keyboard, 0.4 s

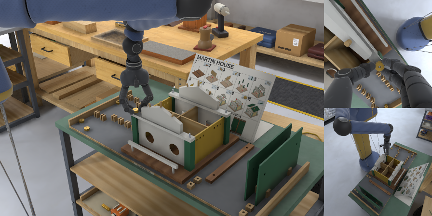R -126 774 1398, -1 100 0, -99 -1 -10, 15, tips 0 -18 175, 15 20 177, -15 20 178. Base. Camera 968, -1 49 87, 100 3 0

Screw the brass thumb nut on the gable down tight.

> w2 q16 z5 thumb 0 -4 1 index 0 4 1 middle 0 5 2
